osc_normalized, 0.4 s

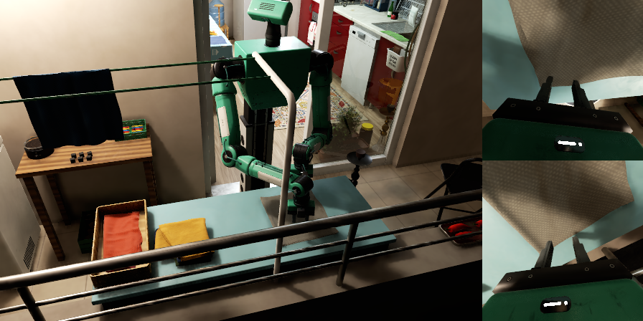R 656 -61 877, 6 4 -100, 40 91 6, 40. L 412 50 874, 2 7 -100, -40 -91 -7, 40. Base. Camera 1661 -633 2013, -78 24 -58, 28 96 1

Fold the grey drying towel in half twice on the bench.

[-0.002, -0.002, 0.001, 0.000, 0.000, 0.000, 0.27, 0.000, 0.000, 0.000, 0.000, 0.000, 0.000, 0.28, -0.013, 0.044, -0.056]
